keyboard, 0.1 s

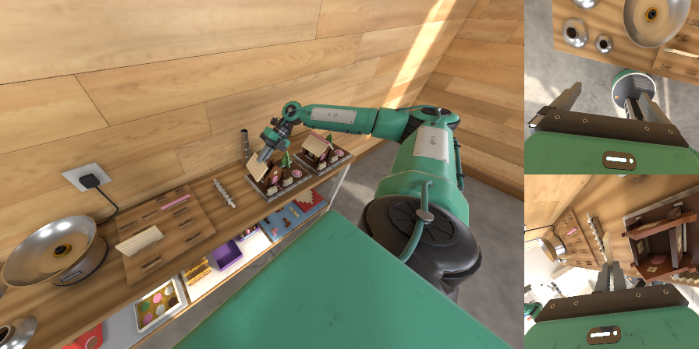R -3 454 526, -56 76 -32, 70 65 31, 7. L -539 285 -9, 0 100 0, 78 0 63, 110. Base. Camera 600, 0 71 70, 100 0 0

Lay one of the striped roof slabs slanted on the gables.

R> d9 f2 w6 q2 j1 x1
